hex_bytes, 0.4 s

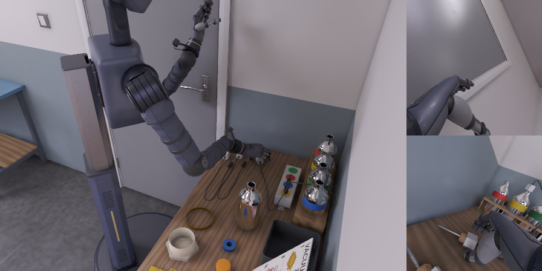R 274 956 1187, 39 89 23, 92 -39 -6, 51, tips 15 14 124, 21 80 125, 4 80 125, -12 81 121, -27 82 109. L 38 293 1315, 77 -64 -4, 34 47 -82, 96, tips 15 12 123, 21 -106 124, 4 -106 125, -13 -107 122, -28 -104 102. Base. Camera 987, 0 57 82, 100 0 0

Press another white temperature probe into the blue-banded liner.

7EF7EA841800800800768800800800800800800800800800800800800800800800800800800800800800000800800800800800800800800800800800800800800800800800800
